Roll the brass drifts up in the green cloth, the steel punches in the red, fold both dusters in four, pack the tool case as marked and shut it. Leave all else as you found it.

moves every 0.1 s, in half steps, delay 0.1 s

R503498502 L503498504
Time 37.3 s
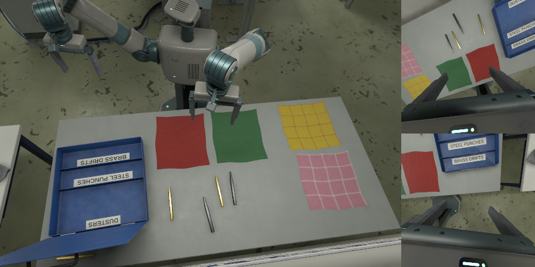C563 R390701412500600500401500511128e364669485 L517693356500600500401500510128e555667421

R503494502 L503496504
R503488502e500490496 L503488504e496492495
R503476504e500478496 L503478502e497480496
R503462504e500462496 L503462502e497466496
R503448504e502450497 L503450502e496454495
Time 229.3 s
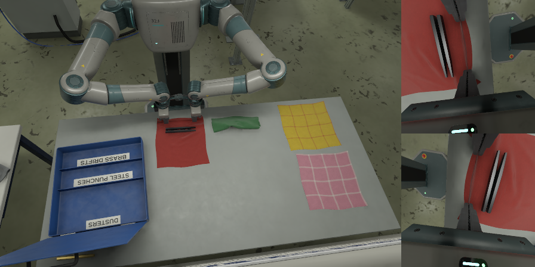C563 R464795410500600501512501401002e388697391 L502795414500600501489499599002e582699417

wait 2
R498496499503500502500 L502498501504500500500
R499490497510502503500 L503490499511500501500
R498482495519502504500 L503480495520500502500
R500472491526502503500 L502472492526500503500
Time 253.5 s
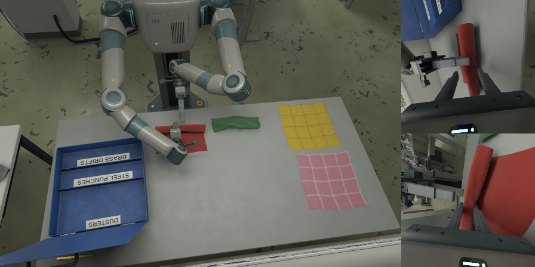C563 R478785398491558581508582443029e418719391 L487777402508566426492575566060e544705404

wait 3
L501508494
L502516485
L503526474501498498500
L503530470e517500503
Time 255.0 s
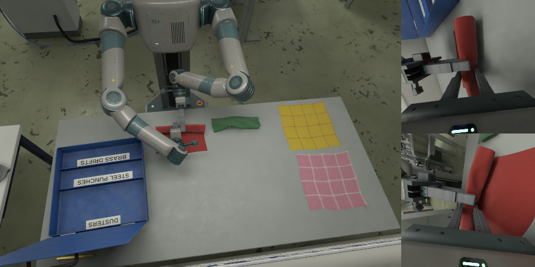C563 R478785398491558581508581443029e418719391 L488785393509567426493574566042e548706405

hold
L499498502500500500490
hold
L501496503
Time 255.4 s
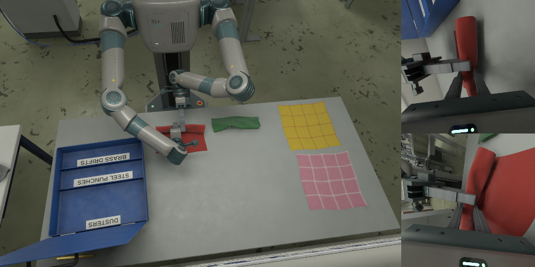C563 R478785398491558581508581443029e418719391 L488785393509567426492574566032e548706405

hold
L501496503499500502490
L499498502499500502490
L499498502500500500496
hold
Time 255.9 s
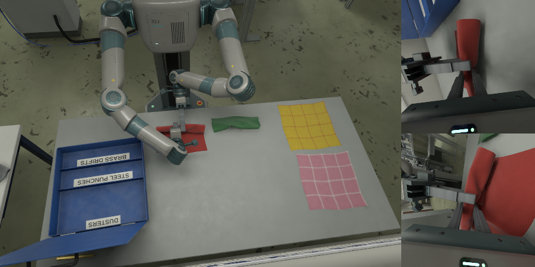C563 R478785398491558581508581442029e418719391 L488785393509567426492574567021e549706405

R498496503502500501500
hold
L499498502497500501490
L499498502497500501490
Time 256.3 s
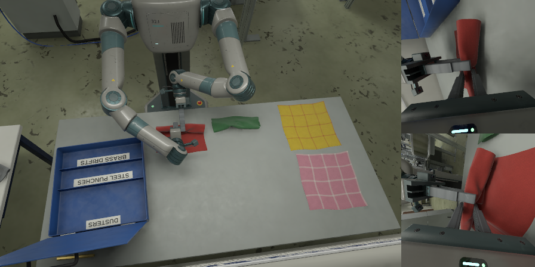C563 R478784398491558581507582443029e418719391 L488785393509567427492574567018e548705405

L501498503499500502491
L500498500500500500491
L500498500500500500491
hold
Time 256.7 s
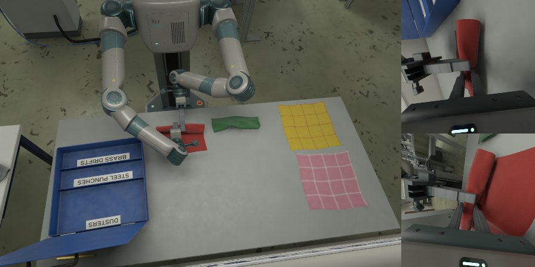C563 R478784398491557581507582443029e419719391 L488785393509567426493575566018e548706405

hold
hold
L501498503
R500498504
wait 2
R500500504498498499510
hold
R498500503498498499505
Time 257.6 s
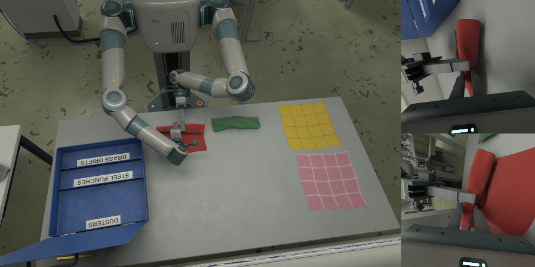C563 R478784398491557581507582443039e419719391 L488785393509567426492575566016e548706405

R499498502 L499496502500500500492
L499496502500500500492
L499496502500500500492
R501498503500500500503
